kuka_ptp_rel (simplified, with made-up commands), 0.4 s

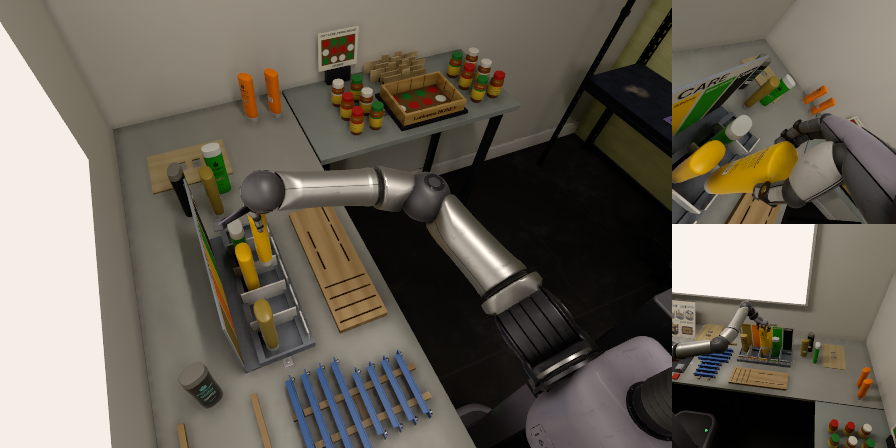R joints 147 81 44 76 -122 -95 77, 412 -600 270, -1 0 -100, -1 -100 0, 45, tips 12 7 104, 20 64 105, 5 66 105, -8 37 47. Torso joints 811. Base. Camera 470 -46 955, -24 -55 -80, -92 39 1

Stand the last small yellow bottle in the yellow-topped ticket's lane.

PTP_REL {A1 -1.10, A2 1.29, A3 -1.41, A4 1.40, A5 -0.42, A6 1.89, A7 1.98}
GRIP(29.7)
SET_thumb({thumb_x 1.6, thumb_y 0.6, thumb_z 0.7})
